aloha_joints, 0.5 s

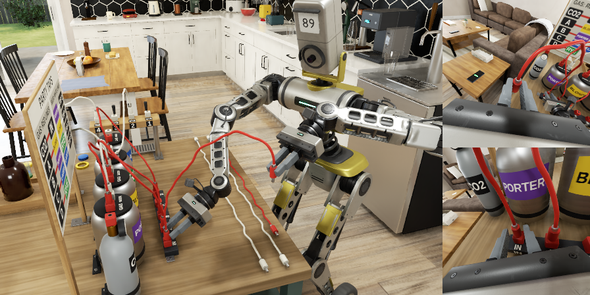R joints 82 -2 -119 52 -157 50 105, 705 -14 829, 91 -6 -42, -6 -100 0, 30. L joints 112 64 -97 124 -134 66 71, 536 239 1092, 91 0 -42, 0 -100 0, 16. Torso joints 339. Base. Camera 1113 748 1535, -56 -70 -45, -77 63 -2
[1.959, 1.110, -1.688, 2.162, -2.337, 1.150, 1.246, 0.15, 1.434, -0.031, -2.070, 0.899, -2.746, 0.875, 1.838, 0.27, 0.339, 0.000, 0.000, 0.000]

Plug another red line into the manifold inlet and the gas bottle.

[1.958, 1.110, -1.689, 2.163, -2.340, 1.149, 1.248, 0.00, 1.582, 0.087, -2.055, 1.355, -2.729, 1.154, 1.915, 0.27, 0.340, 0.000, 0.000, 0.000]
